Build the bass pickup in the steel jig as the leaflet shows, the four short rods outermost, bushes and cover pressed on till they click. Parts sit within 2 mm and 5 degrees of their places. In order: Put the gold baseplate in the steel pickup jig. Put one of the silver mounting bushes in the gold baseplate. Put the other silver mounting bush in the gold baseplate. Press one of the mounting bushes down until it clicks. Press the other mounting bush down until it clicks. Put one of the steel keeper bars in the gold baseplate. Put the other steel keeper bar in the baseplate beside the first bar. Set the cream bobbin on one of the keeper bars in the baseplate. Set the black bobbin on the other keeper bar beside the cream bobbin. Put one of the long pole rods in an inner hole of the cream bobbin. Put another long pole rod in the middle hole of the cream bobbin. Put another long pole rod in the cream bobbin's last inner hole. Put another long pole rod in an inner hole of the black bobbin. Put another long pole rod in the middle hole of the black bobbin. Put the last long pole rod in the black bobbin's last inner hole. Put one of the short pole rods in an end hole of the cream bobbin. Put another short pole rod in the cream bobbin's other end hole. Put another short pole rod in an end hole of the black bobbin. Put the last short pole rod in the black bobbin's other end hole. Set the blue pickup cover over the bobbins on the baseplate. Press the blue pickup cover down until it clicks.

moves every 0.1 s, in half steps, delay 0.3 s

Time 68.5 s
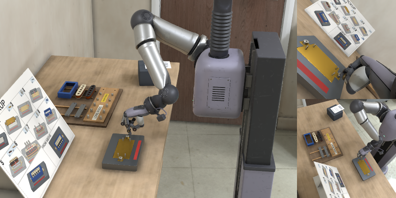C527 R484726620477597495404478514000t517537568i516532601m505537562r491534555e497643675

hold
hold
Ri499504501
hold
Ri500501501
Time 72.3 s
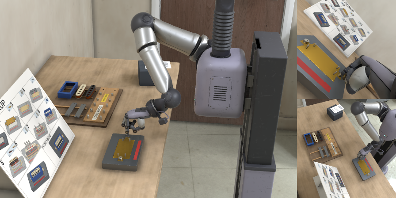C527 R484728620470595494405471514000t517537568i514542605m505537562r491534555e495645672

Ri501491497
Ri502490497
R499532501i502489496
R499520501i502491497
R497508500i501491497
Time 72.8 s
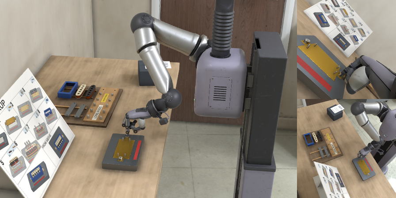C527 R485728620469595494405471514000t517537568i514544606m505537562r491534555e495646671

R497496500i501491497
R497486500500498492500i501491497
R499478501499498484500
R497472500498500480500i501497499
R496472501498500477500i500501500
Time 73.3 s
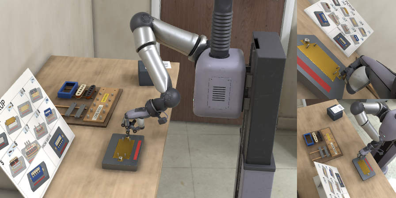C527 R484728620472596495405473514000t517537568i514540605m505537562r491534555e496645672

R494478500498500480500i500502501
R496486498
R499494499499500493500i499502501
hold
Ri499502501
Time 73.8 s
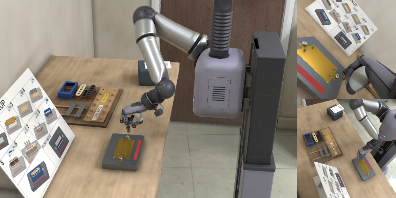C527 R484723621484599494402485513000t517536568i515536603m505537562r491534555e498641680

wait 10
R500500497
Rt500501501i500503501
Rt500500511i499513503m500500506
R501500499t498488529i499529504m499507524
Rt496465536i502542502m499530540
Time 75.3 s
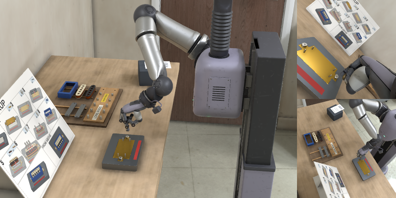C527 R484723620487599493402488514000t517537568i515538604m505537562r491534555e499641682

Rt496455525i504537499m500543536
Rt498464510i505526497m501542520
Rt499480499i504516496m501530504
Rt500491499m501516500
hold
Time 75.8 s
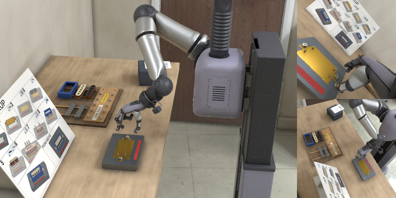C527 R484723620487599493402488514056t513503605i517577607m504567604r491534555e499641682

Ri501503499
hold
hold
hold
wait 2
R500480500t499511502i500493501m500493500
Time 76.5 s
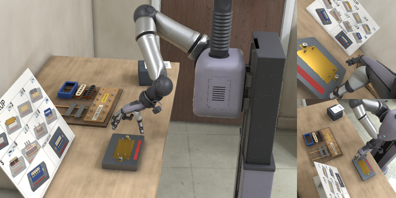C527 R484723620487599493402488514081t513489603i520588605m506590606r491534555e499641682

R496460504t499517502i500488501m500488500e514484525
R479446522i500489500
R457444545501500499500t500511500m500489500
R433460569t500508500i500494499m500489500
R417478587503502497500t500510500i500490500m500488500
R408492598504502496500t500511500i500488500m500488500
R405496600506502497500t500509500i500489500m500489500
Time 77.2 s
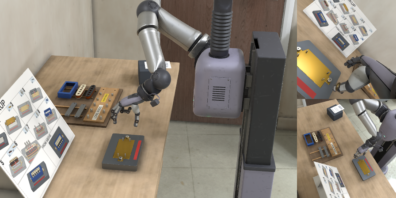C527 R481716623487599494402488513058t512505605i520575606m506578606r491534555e502638688

R405498600506502497500t500503500i500495500m500494500e536526575
R405500600506502497500t500500499m500499499
R405500600504502496500t501506498i500497499m500497499r500500499
R403500599504502496500t500501500i500499500m500499500r501500500
R405504597506500497500t500505500i500497500m500497500
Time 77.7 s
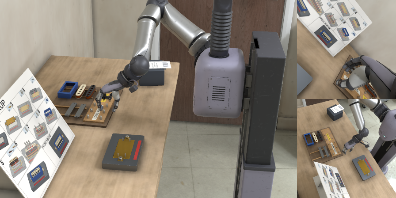C527 R463713642490599496401490514031t512518605i520562606m505561606r491534555e511639707

R408514595504500499500t500507499i500496499m500496499r500500498
R422542581504502499500t500499500i500499500m500499500r500500501
R439568564t500498500m500501500
R463576539e476544500
R482568519503500500500t500498500e479540500
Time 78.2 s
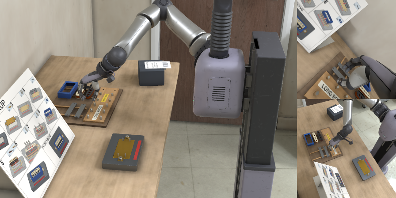C527 R443714663492600499401493514024t513522604i520559605m505558605r492534555e515644715

R494542505
hold
R502506496
hold
hold
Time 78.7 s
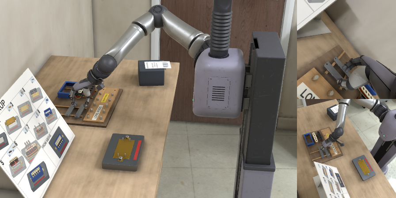C527 R435727672493600501401493515026t513520604i520559605m505559605r492534556e511652715

hold
hold
hold
R500496497
hold
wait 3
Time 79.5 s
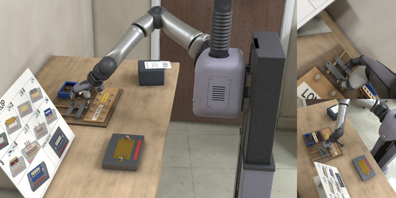C527 R435728672493600501401493515027t513520604i520559605m505559605r492534556e511652715

hold
hold
R503498497
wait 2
R500508497
R499520499
R499526499
R499526499
R501518499
hold
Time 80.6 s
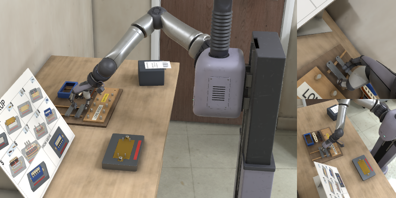C527 R435729672493600501401493515027t513520604i520559605m505559605r492534556e510653715

hold
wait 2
R500498497t500504500i500495500m500496500
hold
Rt500504500i500495500m500496500
Rt500504500i500494500m500495500
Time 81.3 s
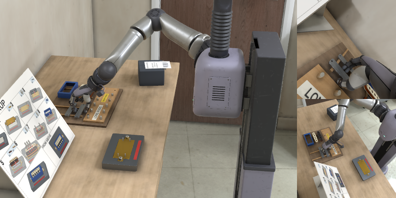C527 R435733672493600501401493515027t513520604i520559605m505559605r492534556e509654715

Ri500494500
Rt500499500i500499499m500495500
Rt500503499i499498499m500499499r500500499
Rt501510497i499496498m500498498r500500498
Rt502516496i499493498m499496498r500500497
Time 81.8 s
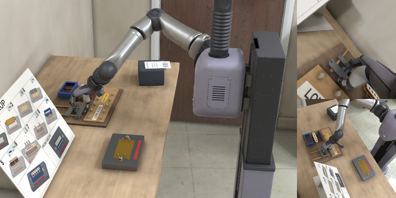C527 R435732672493600501401493515017t513523605i520553606m506554605r492534556e509654715

hold
Rm499494498r500500498
Ri499492498r500500498
Rr500500498
Rt501513496r500500498
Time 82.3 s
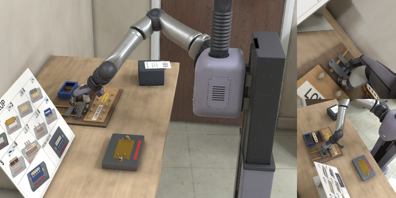C527 R435732672493600501401493515015t513525604i520553605m505553605r492534553e509654715

hold
Rr500500498
R501494499
R501478499
R502456496r500501498
R509428483
R520408468500498500500
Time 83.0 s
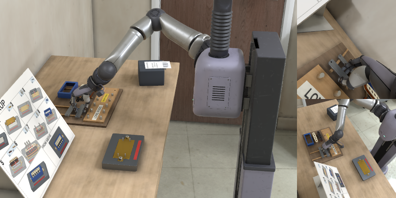C527 R435732672493600501401493515015t512525604i520552606m505553605r492534549e509654715

R540414440
R557434414r499501499e502462479
R569462394
R574482385
R575492380
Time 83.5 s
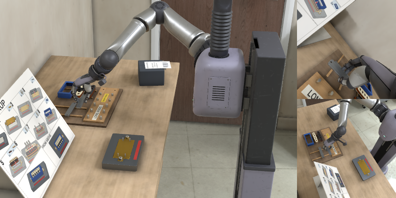C527 R439718666493600501401493515015t512525604i520552606m505553605r492535548e512647714

R577498379
R578500378500498500500
R579500379
R579498379
R578498381e470492398
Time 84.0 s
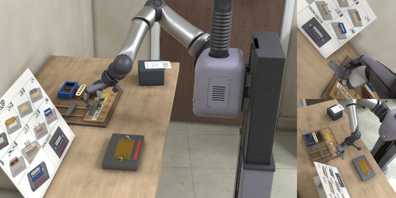C527 R453715643493600501401493514015t512525604i520552606m505553605r491536547e508641704

R577498379e474496394
R576504382e477502391
R569522391500498500500
R561542407
R543556437
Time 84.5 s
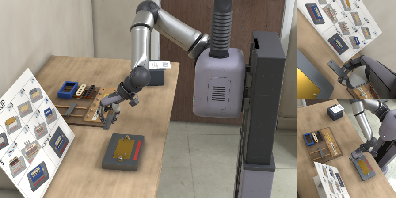C527 R468715618493600501401493514015t512525604i520552606m505553605r491536547e501638684

R523556466
R508540488
hold
hold
hold
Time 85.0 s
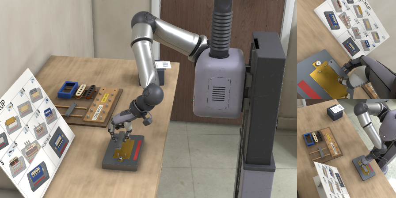C527 R478724603493600502401493513015t512525604i520552606m505553605r491536547e497642665

R503500500
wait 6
R500500500499504501500
R500502500496506501500
R500504500
R501506499
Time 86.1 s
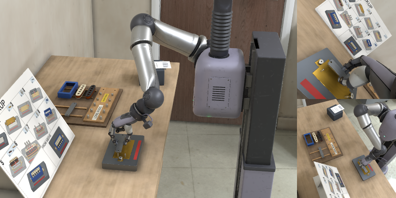C527 R478725603493600501401493513015t512525604i520552606m505553605r491536547e497643664

R501506499500502500500
R501506499
R500506500
R500506500
R500508500
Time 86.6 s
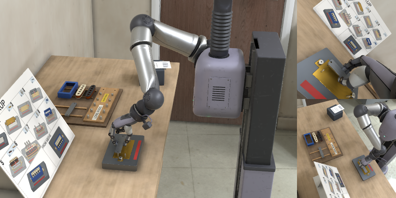C527 R478726603492600500402493516015t512525604i520552606m505553605r491536547e496644663

R501510499
R501508499
hold
hold
hold
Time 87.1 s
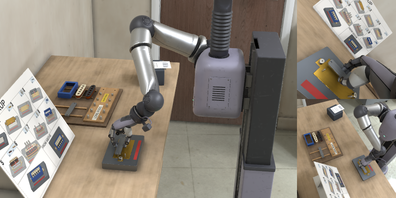C527 R478728603492600500402493516015t512525604i520552606m505553605r491536547e496645663

hold
hold
R501500501
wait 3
Rt501510497i499493498m500496498
Rt500503499i499498499m500498499
Rt500499500i500501500m500501500
Rt500498500i500503500m500502500
Rt500498500i500503500m500503500
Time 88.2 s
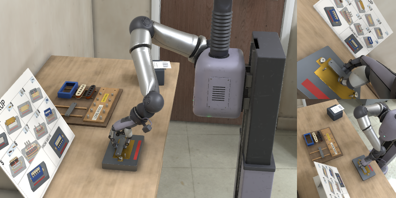C527 R478729603492600500402493516015t512525604i520552606m505553605r491536547e496645662

Rt500498500
Rt500499500i500503500r500499502
Rm500501500r500498505
Rr500498506
Rt501500500r501499505
